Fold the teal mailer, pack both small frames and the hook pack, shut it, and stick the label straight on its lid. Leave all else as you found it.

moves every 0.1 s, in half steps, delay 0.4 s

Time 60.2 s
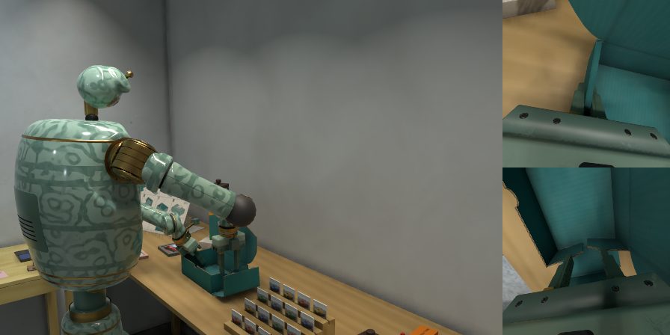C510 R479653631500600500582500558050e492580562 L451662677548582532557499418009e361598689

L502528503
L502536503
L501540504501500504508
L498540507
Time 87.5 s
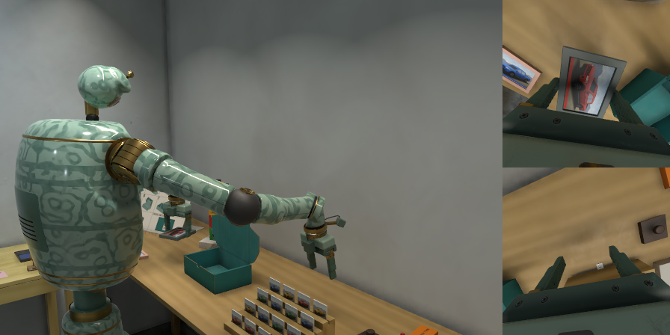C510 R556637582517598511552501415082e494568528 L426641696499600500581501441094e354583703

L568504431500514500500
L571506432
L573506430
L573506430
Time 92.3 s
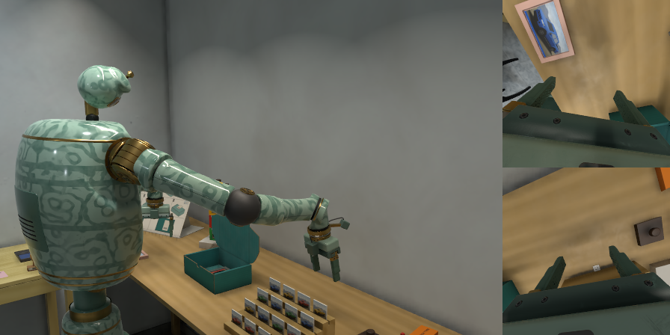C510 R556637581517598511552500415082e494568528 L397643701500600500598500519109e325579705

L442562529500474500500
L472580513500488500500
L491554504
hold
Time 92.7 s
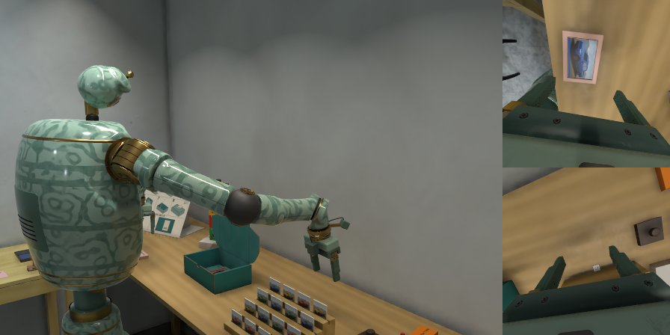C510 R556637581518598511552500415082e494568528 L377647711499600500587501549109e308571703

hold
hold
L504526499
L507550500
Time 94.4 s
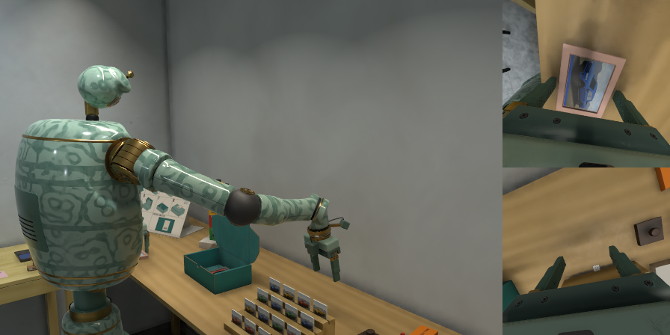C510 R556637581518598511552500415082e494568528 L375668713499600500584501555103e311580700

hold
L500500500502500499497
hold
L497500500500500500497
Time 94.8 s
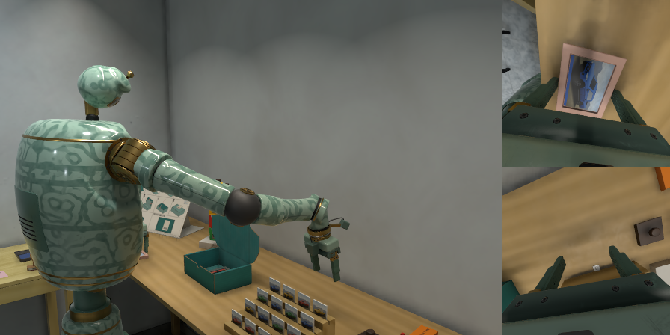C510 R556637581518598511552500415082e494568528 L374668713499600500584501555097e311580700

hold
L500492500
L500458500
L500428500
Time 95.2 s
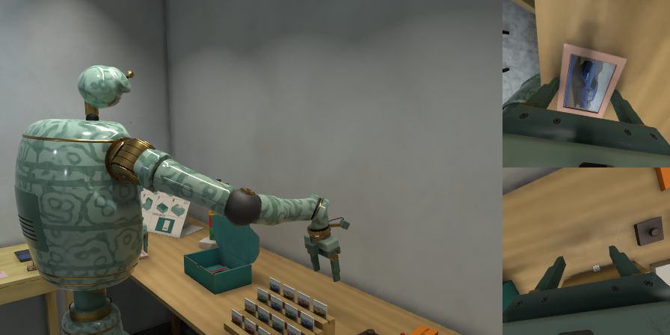C510 R556637581518598511552500415082e494568528 L374668713500600500584500555094e311580700

L500444500
hold
hold
hold
L503454498500502500500
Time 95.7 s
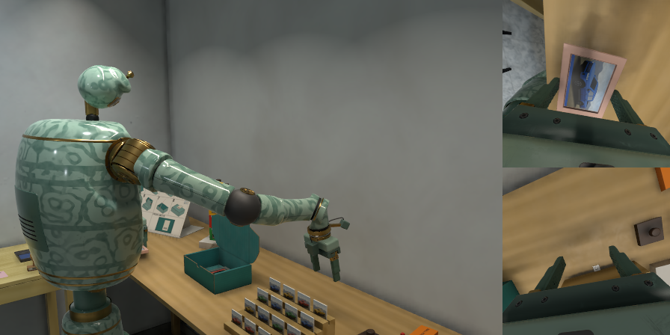C510 R556637581518598511552500415082e494568528 L374658713500600500584500554094e308575702

L508412497500506500500
L527416490500520500500
L549440478498538501500
L562468473498548501500
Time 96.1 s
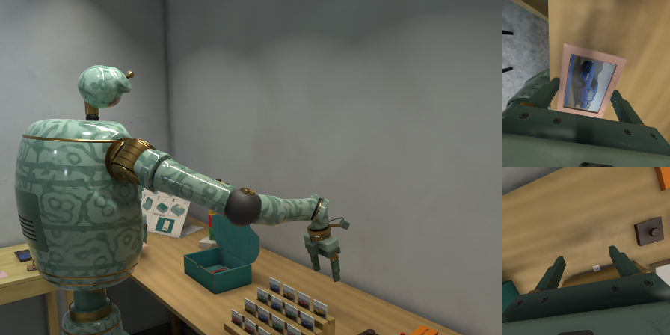C510 R556637581518598511552500415082e494568528 L374657713499600500584501554094e307573702

L567488472498552501500
L567498472500552500500
L567498472499552498500
L564500472499552498500
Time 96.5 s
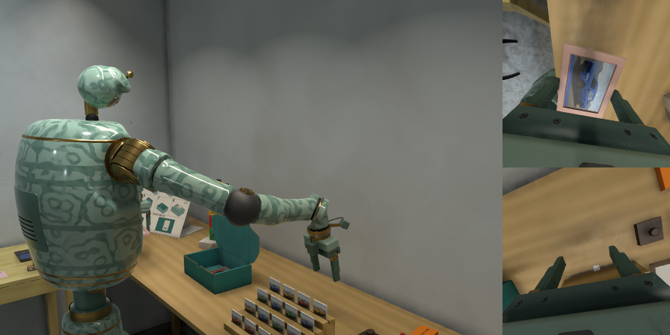C510 R556637581518598511552500415082e494568528 L382640710499600500593501536094e313572705

L565500474500550500500
L567498472500550500500
L566498471500552500500
L564500472499552498500
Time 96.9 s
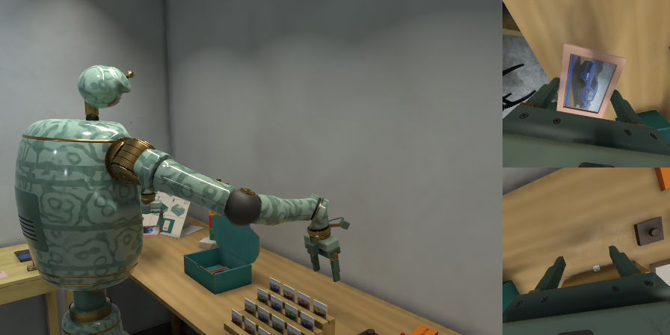C510 R556637581518598511552500415082e494568528 L397640704499600500600501497094e326578706

L565500474499552498500
L567500470500552500500
L572498466500550500500
L578500457500544500500
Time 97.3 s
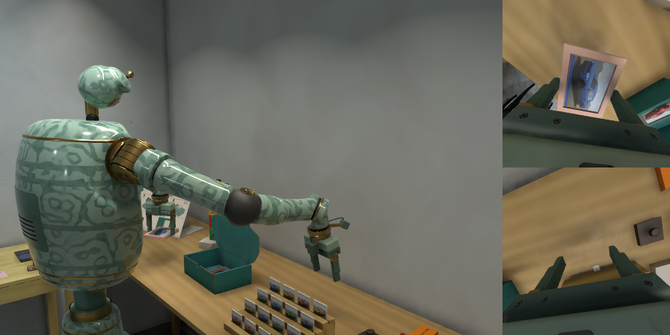C510 R556637581518598511552500415082e494568528 L411640698499600500591501458094e341582705

L580504447500536500500
L580506437499522498500
L578504434500510497500e580512453
L576506431e578510447
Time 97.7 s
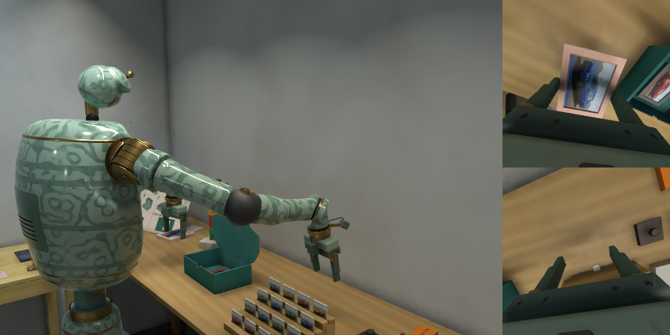C510 R556637581518598511552500415082e494568528 L427640691499600500568501427094e357585701

L573508428e578504444
L573508428e577500440
L574506429
L576506428
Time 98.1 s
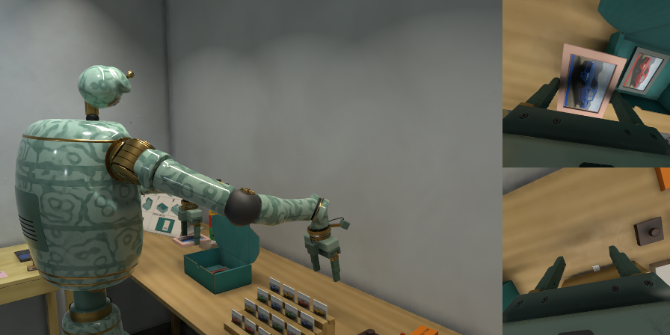C510 R556637581518598511552500415082e494568528 L444642677499600500556500417094e375587691

L570506433
L542502459
L515500486
hold
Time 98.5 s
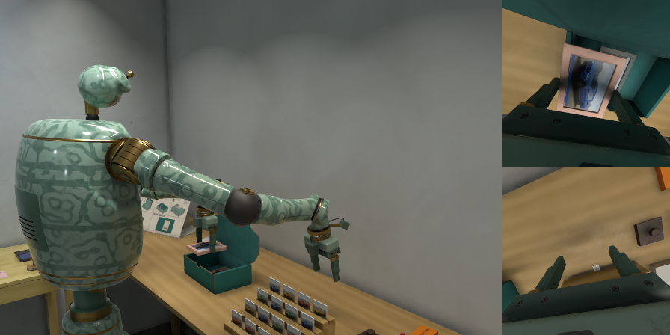C510 R556637581518598511552500415082e494568528 L460644661499600500556501417094e392585676

hold
hold
hold
L496536498
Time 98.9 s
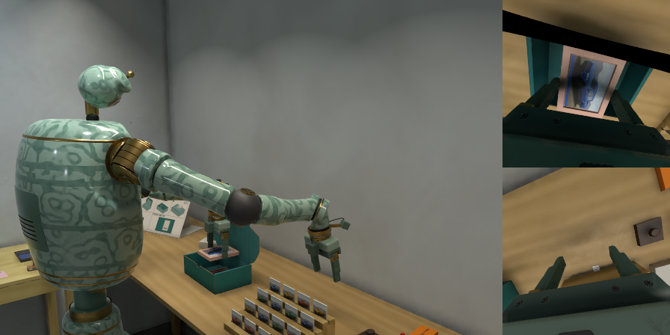C510 R557637581518598511552500415082e494568528 L468644654499600500556501417094e397584670

L493570498
L493572498
L496556498
L497544500
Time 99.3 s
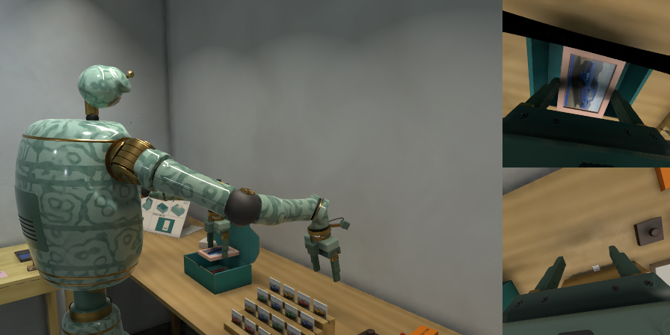C510 R556637581517598511552500415082e494568528 L468645654500600500557500418094e397585669

L497532500
L497518500
L500506500500500500509
hold
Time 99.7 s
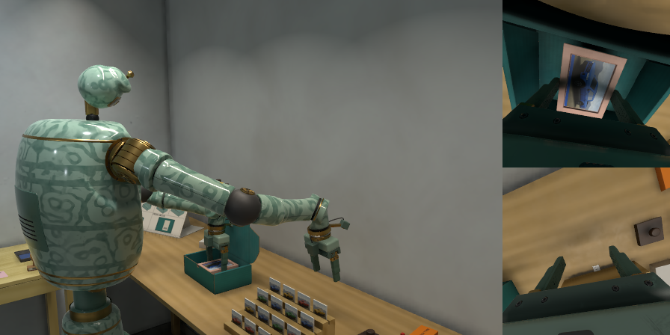C510 R556637581517598511552500415082e494568528 L467660653500600500557500418094e398588663

hold
hold
L498490501
L500452500
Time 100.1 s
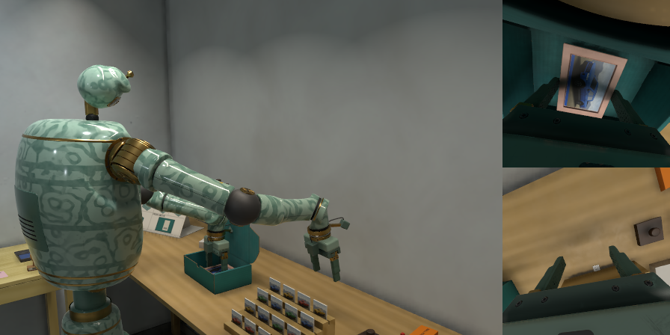C510 R556637581518598511552500415082e494568528 L467664653500600500557500418103e398588661

L500414500500502500497
L491400502499514496500e478486561
L484404505497526490497
L474418509496538485497
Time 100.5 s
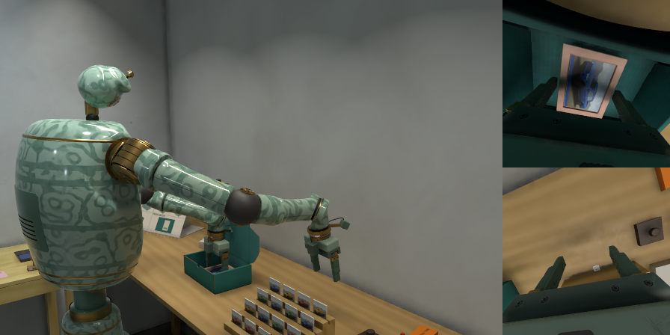C510 R556637581517598511552500415082e494568528 L467662653499600500557500418103e397588664

L470432513497548482497
L466440518496550481497
L465444526496550481497
L466446541496552481497
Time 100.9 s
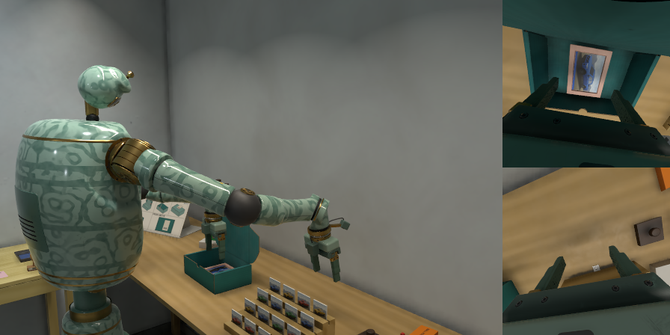C510 R556637581517598511552500415082e494568528 L465641654506600499545496411097e391586678

L464448552496552481497
L463448558496550481497
L463448560496550481497
L462448563496550481497
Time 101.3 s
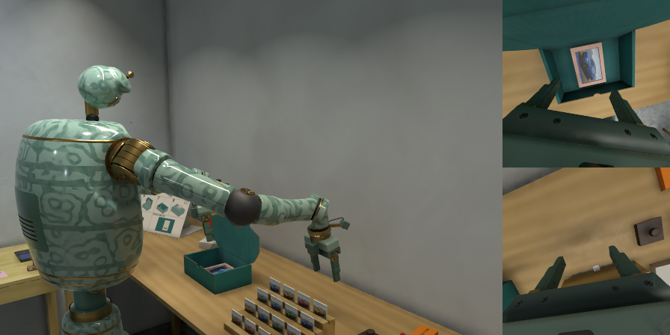C510 R556637581517598511552500415082e494568528 L458628659520598492508490401091e378585690

L462450563497550480497e443492528
L463450560497550480497e448492521
L462450559496550481497e457484520
L461448562496550481497e464480519
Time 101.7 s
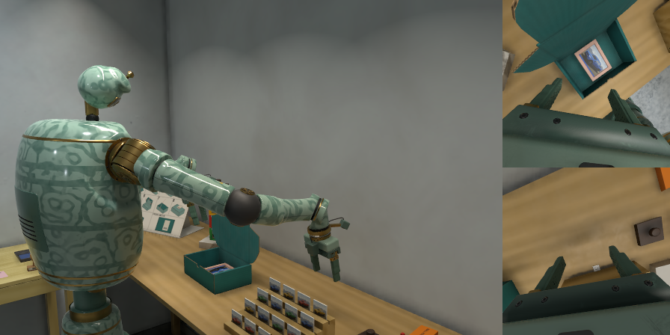C510 R556637581517598511552500415082e494568528 L450617672529594480468489406085e363583700

L463450558496548481497
L478470534498530487497
L493490510499510496497
L499498498500500500497
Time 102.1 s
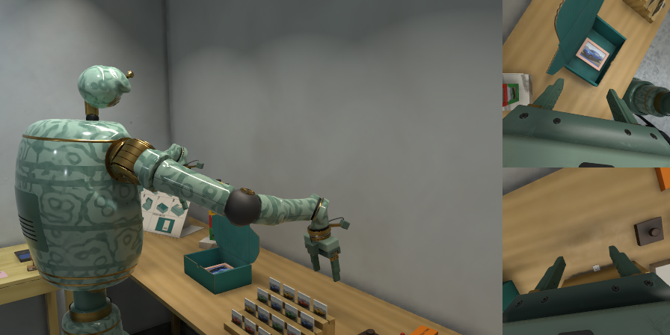C510 R556637581518598511552500415082e494568528 L442605686533588465434495425079e354580705

L500500497501498502497
L500500500501500502497
L500500500500500500497
L499500498500500500497
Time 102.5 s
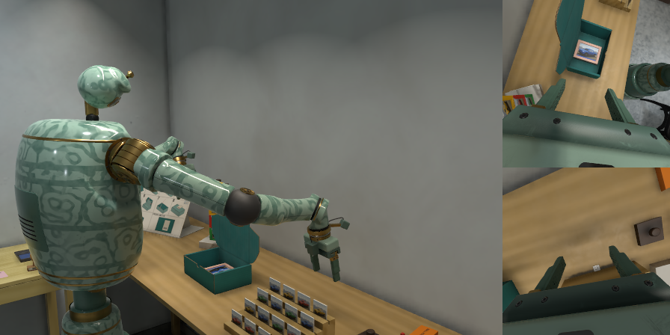C510 R556637581518598511552500415082e494568528 L438600692533585458422499438073e352578706

L499500498500500500497
L499498498500500500497
L500498500500500500497
L500498500500500500497
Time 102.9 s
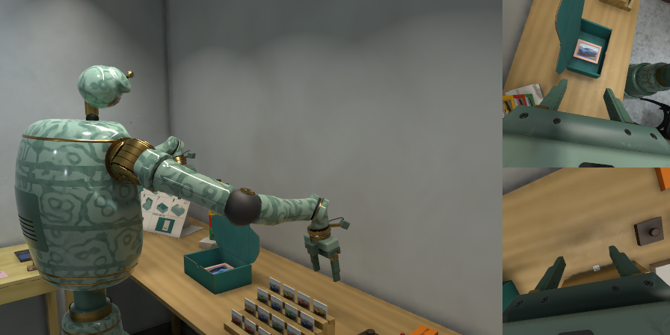C510 R556637581518598511552500415082e494568528 L438600692533585458422499438067e352578706

L499500498500500500497
L499500498500500500497
L498500501500500500497
L498498501502500499497
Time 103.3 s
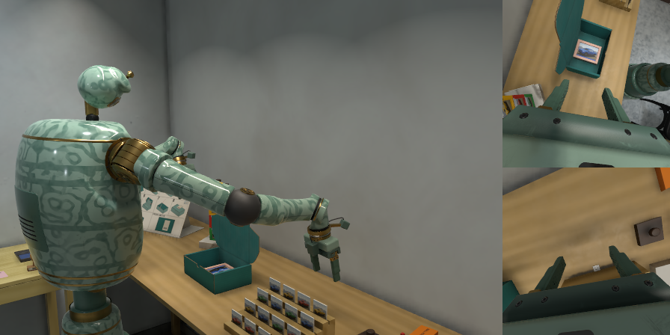C510 R556637581518598511552500415082e494568528 L438600692532585458422499438061e352578706

L500498500502500499497
L499500498500500500497
L499500498500500500497 B499497501
B498491503
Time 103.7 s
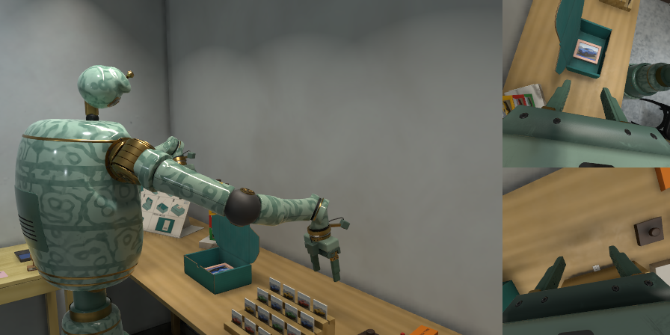C510 R556637581518598511552500415082e494568528 L438600692532585458422499438055e352578706

R500500497 B497486505
B496481507
B495476508
B494471510
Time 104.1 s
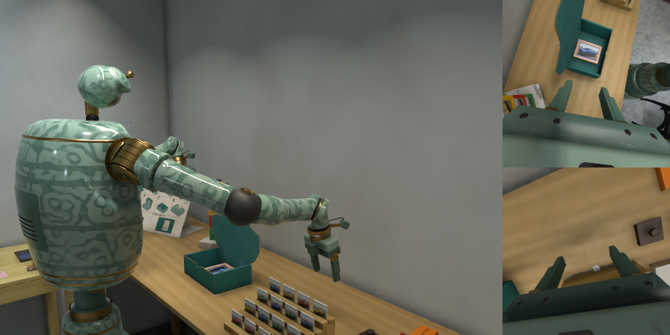C510 R557637581518598511552500415082e495568527 L438600692533585459422500438051e352578704

B493467511
B492463512
B492460513
B492457515
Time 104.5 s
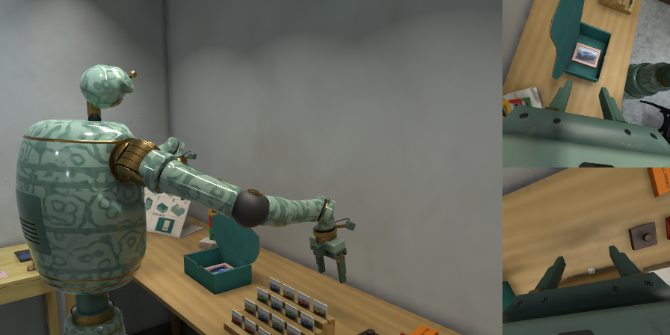C510 R562637577517598511554500416082e502568521 L441600685534585460423500436051e355578695

B491454516
B490452516
B490451517
B490450517
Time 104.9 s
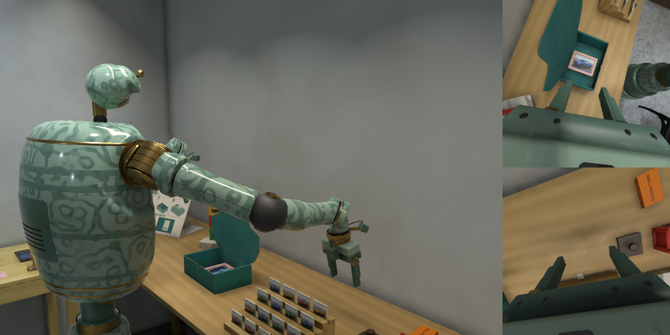C510 R572637570517598512557500418082e515568512 L446600673535585461426500433051e360578680

B490450517
B490450517
B490451517
B490452516
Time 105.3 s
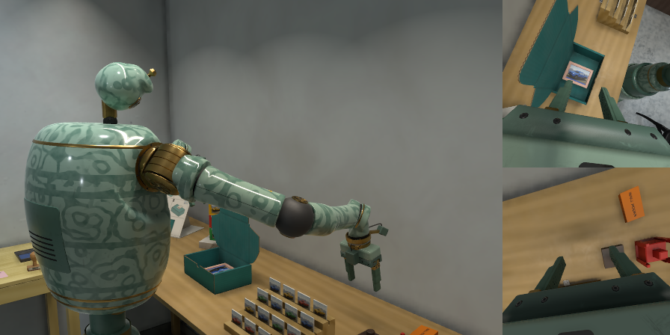C510 R584637562516598513561500421082e530568501 L454600659537585463429500429051e368578661

B491455515
B492457515
B492460514
B492464512
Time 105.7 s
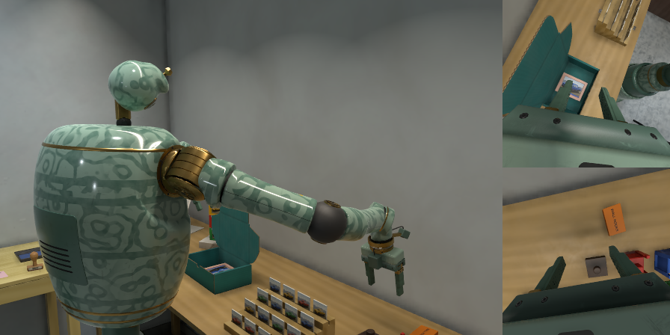C510 R597637555515598514565500424082e547568490 L462600645539585465433500426051e376578642

B493468511
B494472509
B495476508
B496481506
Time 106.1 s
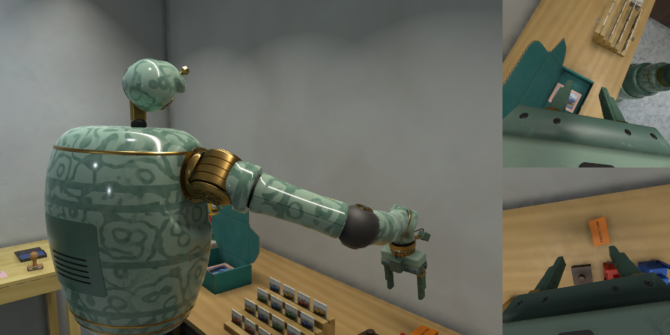C510 R609637549515598515569500427082e561568483 L470600633541585467437500423051e383578627

B497487505
B498492503
hold
hold
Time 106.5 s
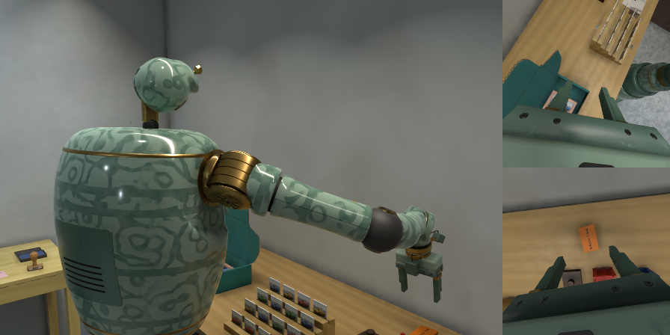C510 R617637545514598515571500429082e569568478 L475600625541585468439500421051e388578618

R498506501
R498542504
R498580507
R496598508
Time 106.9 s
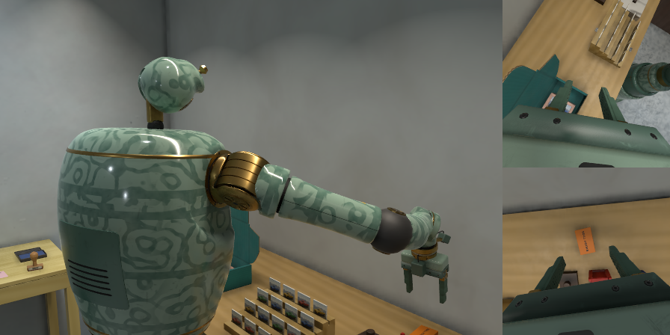C510 R618637545514598515571500430082e571568478 L476600623542585468439500421051e389578616

R496594508
R496558505
hold
hold
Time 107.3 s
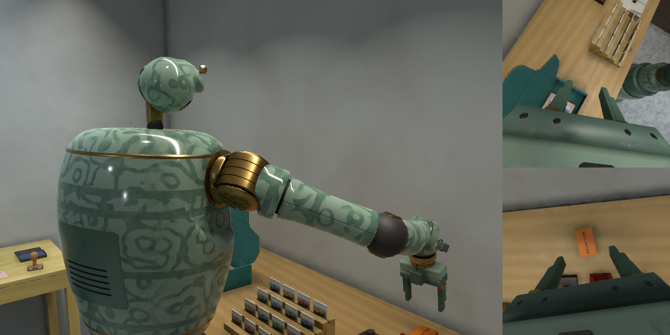C510 R618649546514598515571501430082e568575483 L476600624542585468439500421051e389578616

hold
R505526504
R509550508
R507548510
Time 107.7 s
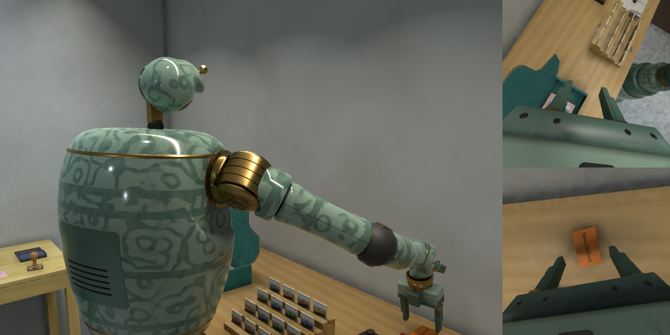C510 R618659547514598515571500430082e566579487 L476600624542585468439500421051e389578616

R504530505
R503514500
R502504499
hold
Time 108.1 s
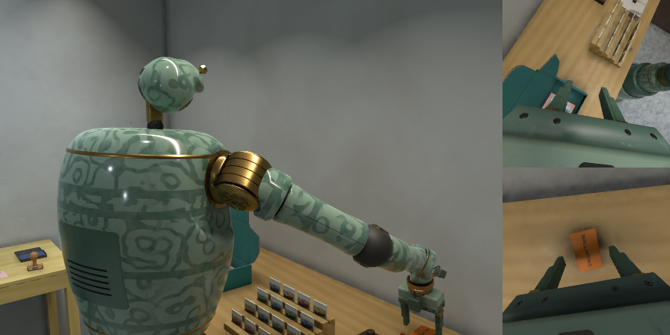C510 R619666548514598515571501430082e564582494 L476600624542585468439500421051e389578616

hold
hold
R499500498500500500497
hold
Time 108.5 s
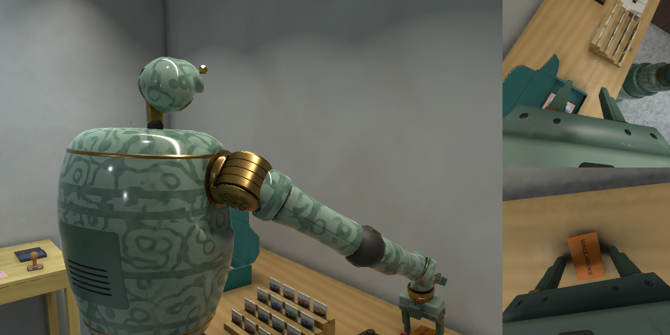C510 R619669548514598515571500430082e563583497 L476600624542585468439500421051e389578616

hold
R498498501500500500497
hold
R500498500500500500497
hold
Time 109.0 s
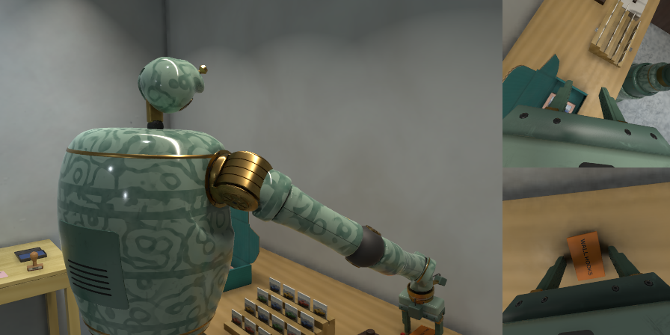C510 R619669548514598515571500430079e563583497 L476600624542585468439500421051e389578616

R499500498500500500497
hold
R500498500500500500497
R500498500
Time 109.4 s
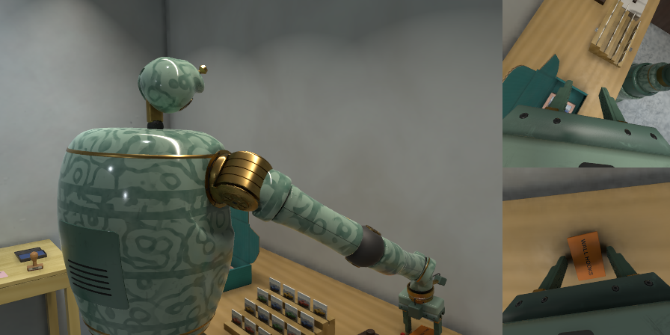C510 R619669548514598515571500430073e563583497 L476600624542585468439500421051e389578616

R500498500500500500497
hold
R499500498500500500497
hold
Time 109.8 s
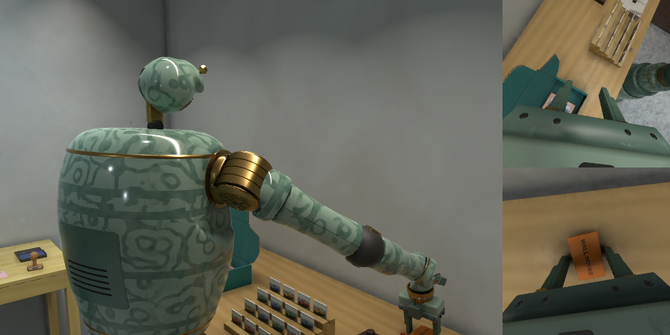C510 R619669548514598515571500430067e563583497 L476600624542585468439500421051e389578616

R500498500500500500497
R500498500
R500498500500500500497
hold
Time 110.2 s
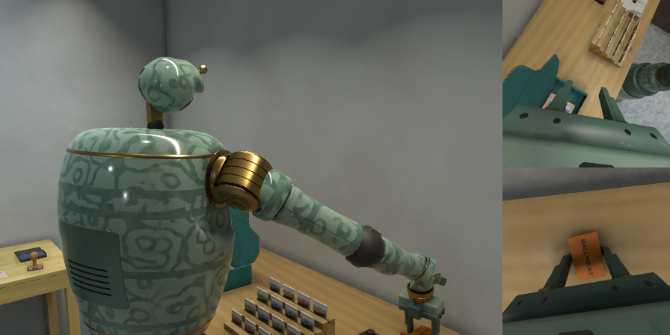C510 R619669548514598515571500430061e563583497 L476600624542585468439500421051e389578616

R499500498500500500497
hold
R500498500500500500497
R500498500
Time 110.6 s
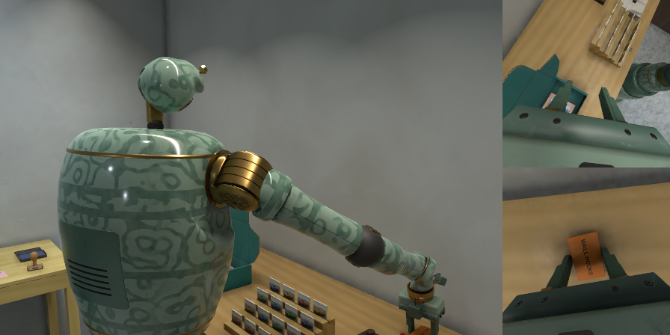C510 R619669548514598515571500430055e563583497 L476600624542585468439500421051e389578616

R500498500500500500497
hold
R500498500500500500497
R500478500
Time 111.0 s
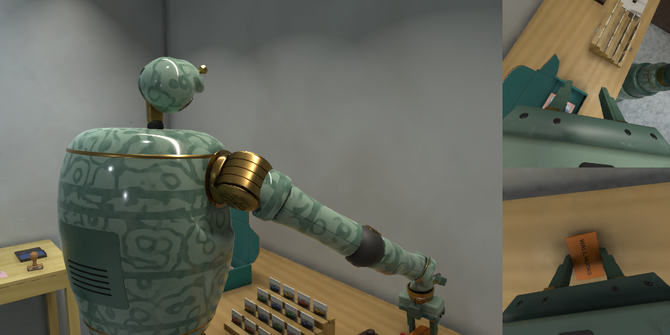C510 R619669548514598515571500430049e563583497 L476600624542585468439500421051e389578616

R499438498
R498432497500500500497
R498464497
R500492500500500500500
R501498502
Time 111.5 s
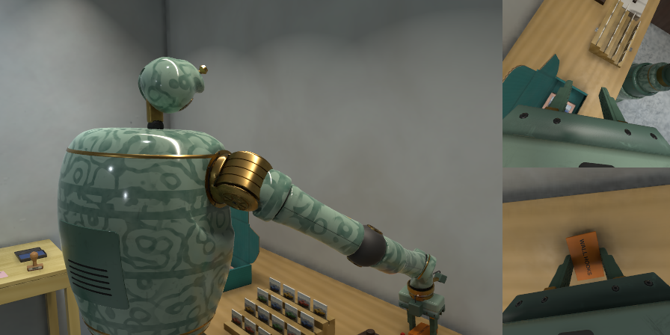C510 R619663548514598515571500430049e565581492 L476600624542585468439500421051e389578616

hold
R499474498
R499430498
R488402504
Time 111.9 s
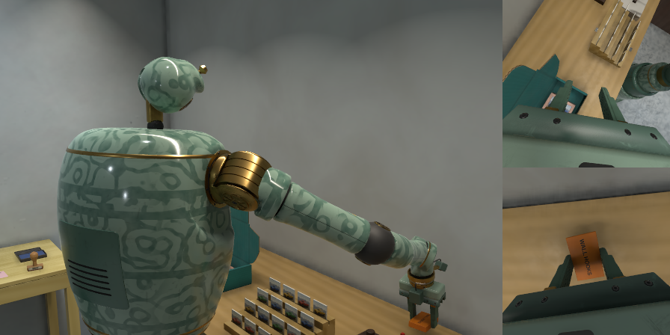C510 R619658548514598514571500430049e566579490 L476600624542585468439500421051e389578616

R468402514500498500500e520454463
R444422525
R421448534500496500500
R407468542500494500500
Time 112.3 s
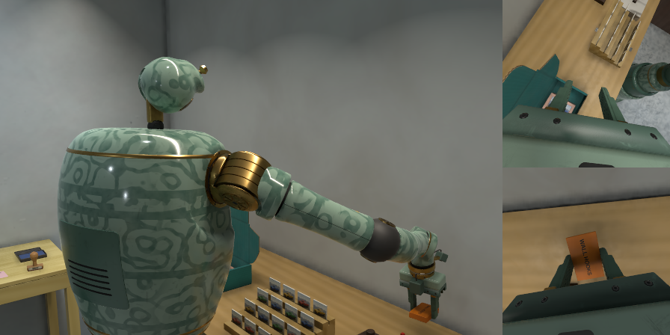C510 R618646549515598515571500430049e569574484 L476600624542585468439500421051e389578616

R401480544501494502500
R399484546500496503500
R399486546498496501500
R398486547500494500500
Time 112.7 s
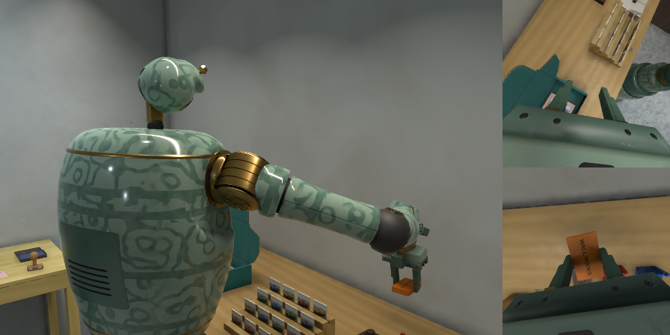C510 R603633556515598515573499432049e571569480 L476600624542585468439500421051e389578616

R399486546501494502500
R401486544501494502500
R401486544500494500500
R399484546500494500500
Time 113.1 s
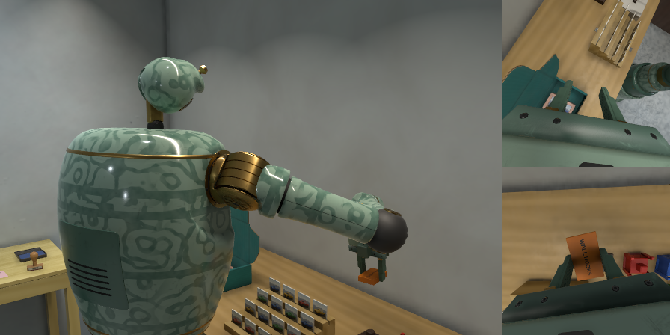C510 R581630566514598515576499435049e570571485 L476600624542585468439500421051e389578616

R401484544
R424488532501496502500
R464494515
R492498503
